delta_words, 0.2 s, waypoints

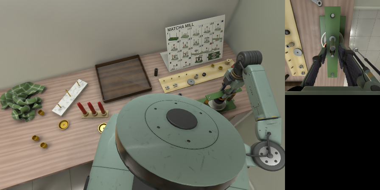R 419 789 480, 0 100 0, 30 0 -95, 32. Base. Camera 941, -1 86 51, 100 1 0

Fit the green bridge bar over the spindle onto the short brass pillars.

R down 2 close 8 B500500500
